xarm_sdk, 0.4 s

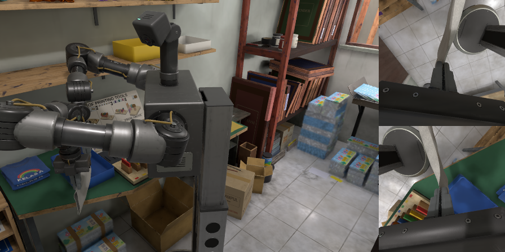R 397 -114 244, 0 0 -100, 100 2 0, 2. L 392 87 244, 1 0 -100, -100 -2 -1, 2. Base. Camera 92 913 895, -11 -88 -46, -99 11 2
right.set_servo_cartesian([396.5, -114.4, 243.7, -180.0, 0.1, 91.1])
right.set_gripper_position(18)
left.set_servo_cartesian([392.1, 87.5, 243.5, -179.7, -0.2, -88.8])
left.set_gripper_position(18)
base.move(0.0, 0.0, 0.0)

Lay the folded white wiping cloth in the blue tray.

right.set_servo_cartesian([396.3, -114.4, 244.0, -180.0, 0.1, 91.1])
right.set_gripper_position(0)
left.set_servo_cartesian([392.0, 87.6, 243.6, -179.6, -0.2, -88.9])
left.set_gripper_position(0)
base.move(0.1, 0.0, -13.4)
